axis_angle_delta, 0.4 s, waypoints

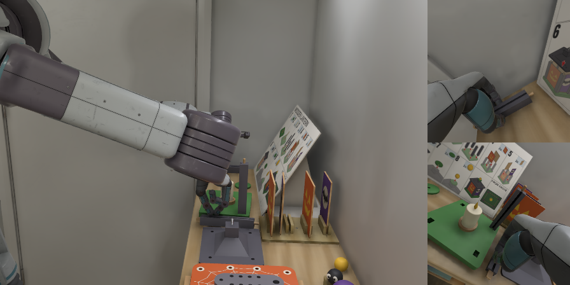R 554 196 865, 1 0 -100, 97 -23 1, 0, tips 23 49 151, 25 67 152, 9 54 84. L 671 648 846, 2 13 -99, -15 -98 -14, 20, tips 20 -37 153, 29 -76 154, 6 -78 154. Base. Camera 335 -972 1414, 17 95 -27, 98 -17 2

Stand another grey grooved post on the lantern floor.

right position: 0.5 1.0 -0.3; rotation: -0.02 0.11 -0.99 4.1; gripper: 0.4; thumb: -0.2 -0.8 0.2; index: -0.2 0.9 0.2; middle: 0.0 0.0 0.4
left position: 0.1 0.0 0.0; gripper: 0.5; thumb: 0.2 -2.2 -0.7; index: 0.0 1.5 -0.6; middle: 0.0 0.8 -0.3
base: 0.0 0.0 0.0
